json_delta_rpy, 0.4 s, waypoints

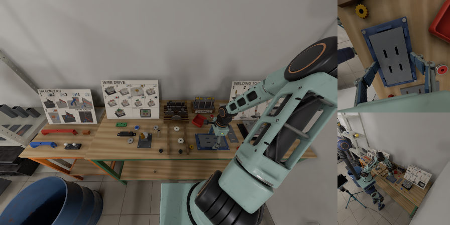R 395 -158 30, 0 0 -100, 100 1 0, 102. Base. Camera -1 136 730, 68 1 -74, 1 -100 0

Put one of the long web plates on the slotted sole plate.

{"arm": {"position": {"x": 0.5, "y": 1.1, "z": 30.4}, "grip": 0.45}, "base": {"forward": -0.1, "left": 0.1, "turn_left": 0.0}}
